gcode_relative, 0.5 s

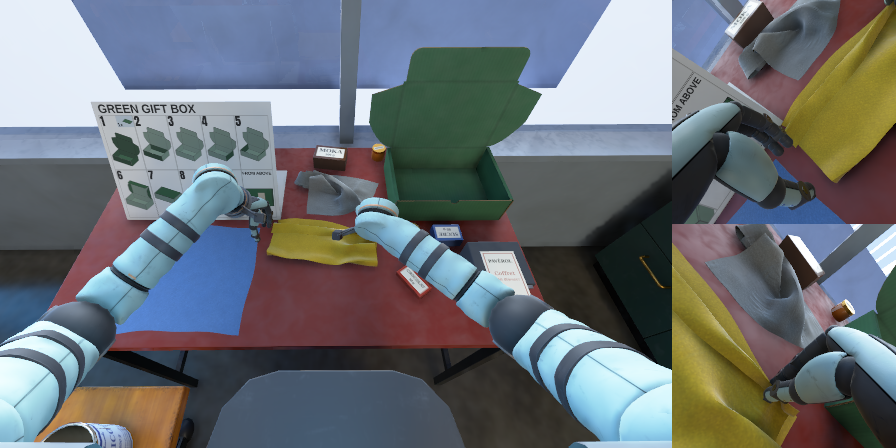R 526 -65 826, 0 0 -100, 100 1 0, 0, tips 13 34 106, 14 46 106, 5 37 55. L 492 176 875, -26 -1 -97, -94 25 25, 40, tips 13 -13 105, 18 -65 105, 4 -66 105. Base. Head 0 52. Camera 88 1 1465, 58 0 -81, 0 -100 0

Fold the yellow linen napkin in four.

T1 G91 G1 X-11.3 Y-0.9 Z30.0 A0.1 B1.9 C1.4 S0.0
T1 M100 (middle) 0.0 1.0 -0.9
T2 G91 G1 X0.0 Y0.0 Z0.0 A0.0 B0.0 C0.0 S40.0
